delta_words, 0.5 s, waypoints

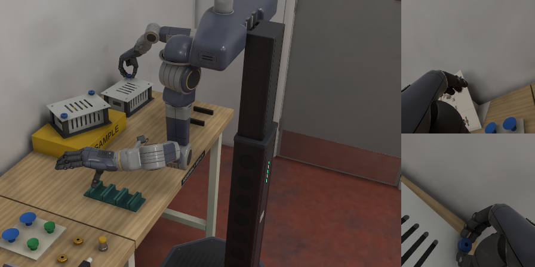R -279 1052 2128, 1 100 0, -94 1 35, 21, tips 15 29 124, 24 65 125, 5 65 125, -10 42 56, -22 42 51. L -321 932 1234, -64 77 4, 76 64 -4, 96, tips 15 12 123, 21 -106 124, 4 -106 125, -13 -107 122, -28 -104 102. Base. Camera 2009, 2 54 84, 100 -4 0

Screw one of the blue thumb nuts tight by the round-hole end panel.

R right 1 away 2 tipnear 1 ccw 47 close 1t500500500i500500500m500500500r499501500l500500500 L right 0 B500500500
